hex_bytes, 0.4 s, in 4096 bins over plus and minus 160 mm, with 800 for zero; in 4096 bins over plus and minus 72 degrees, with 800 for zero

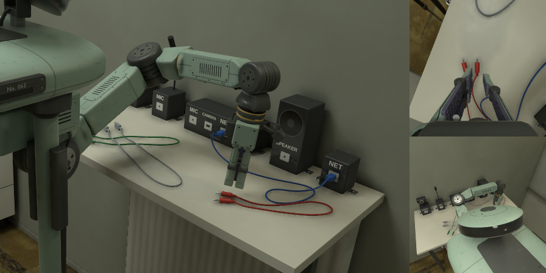R 131 536 1076, -8 100 1, 17 0 98, 22. Base. Camera 592, 4 38 92, 99 -11 0

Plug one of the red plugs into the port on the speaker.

8227F084E7FD7FF7FCD16800800800
